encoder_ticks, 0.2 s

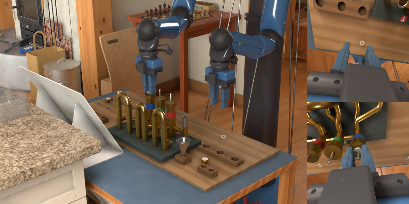R joints -25 27 75 0 -102 23, 548 2 183, 0 0 -100, 4 -100 0, 19. L joints 6 4 106 0 -110 -6, 450 252 174, 0 0 -100, 0 -100 0, 35. Torso joints 750. Base. Camera 1668 1336 829, -60 -71 -37, -75 66 -3
1764,2358,2896,2047,887,2306,19,2113,2088,3259,2049,800,1984,35,750,0,0,2048

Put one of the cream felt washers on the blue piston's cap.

1764,2357,2886,2047,898,2306,14,2113,2088,3259,2049,800,1984,35,750,0,0,2048
